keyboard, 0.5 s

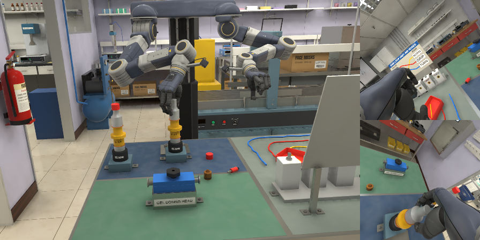R -36 293 1045, -1 100 -1, -58 -1 -81, 26, tips 8 25 124, 24 69 125, 5 63 124, -10 43 56, -22 42 51. L 301 275 1128, 8 85 -51, -12 52 85, 34, tips 16 -13 109, 15 -81 110, 6 -44 74, -9 -40 66, -21 -39 59. Base. Camera 488, -1 30 95, 100 3 0

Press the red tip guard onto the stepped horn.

R> d1 z23 thumb 4 -12 0 index 0 8 0 middle 2 15 1 ring 0 0 4 little 1 -2 5 L> d1
